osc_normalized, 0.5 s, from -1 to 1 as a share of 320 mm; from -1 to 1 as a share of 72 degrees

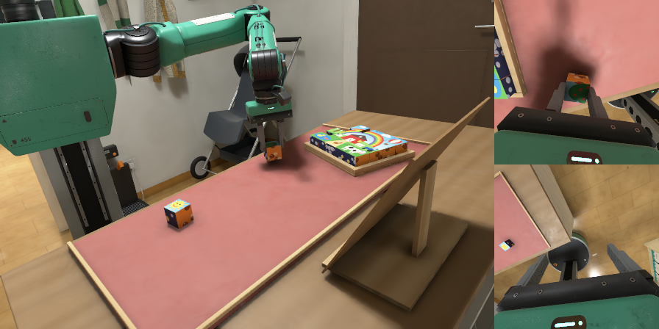R 515 -199 330, 0 0 -100, 0 -100 0, 110. L 345 489 62, 0 0 -100, -26 -96 0, 39. Base. Camera 1077 73 385, -83 38 -41, 46 88 -11

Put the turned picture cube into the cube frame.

[0.000, 0.000, 0.000, 0.000, 0.000, 0.000, -1.00, 0.004, 0.149, 0.142, -0.001, 0.000, 0.027, 0.36, 0.000, 0.000, 0.000]
